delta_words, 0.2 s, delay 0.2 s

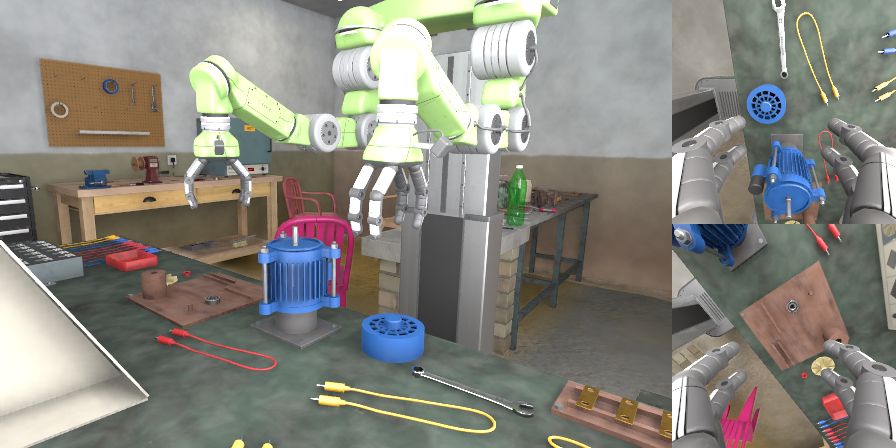R -258 125 950, -3 100 9, -94 0 -35, 92, tips 19 -56 147, 18 52 146, -18 52 147, -18 -53 147. L 84 123 668, -4 100 4, -68 0 -74, 92, tips 18 56 147, 18 -51 147, -18 -53 147, -18 53 147. Base. Camera 356, 0 18 98, 100 -1 0

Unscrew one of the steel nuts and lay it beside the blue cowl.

R right 0 cw 4 close 29t500512500i500480484m500480484r500518487 L left 23 away 31 tipaway 1 cw 7 close 29t500488500i500521485m500519485r500482488 B500500500
